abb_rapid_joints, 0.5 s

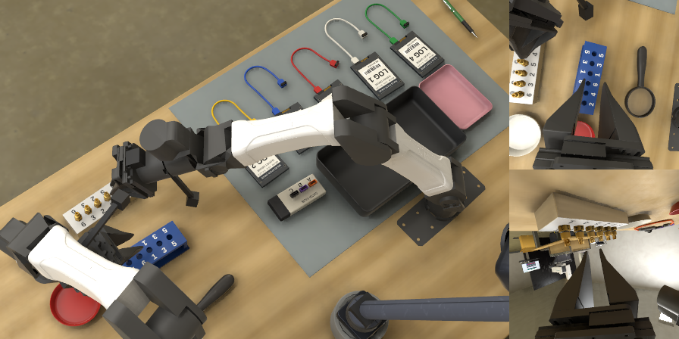R joints 49 44 75 1 87 -1, 472 187 65, 53 69 -50, -79 62 1, 17. L joints -13 13 104 77 57 70, 348 238 120, -6 -57 -82, -100 6 3, 26. Camera -85 445 1384, 29 -33 -90, -66 -75 6
T_ROB_R: MoveAbsJ [49.1,44.3,75.0,0.5,87.1,-0.9], vmax, fine, tool0;
T_ROB_R: g_MoveTo 16.6;
T_ROB_L: MoveAbsJ [-13.3,12.6,103.5,76.7,57.2,70.2], vmax, fine, tool0;
T_ROB_L: g_MoveTo 25.9;

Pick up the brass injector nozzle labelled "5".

T_ROB_R: MoveAbsJ [48.7,48.2,71.1,1.1,86.1,-1.5], vmax, fine, tool0;
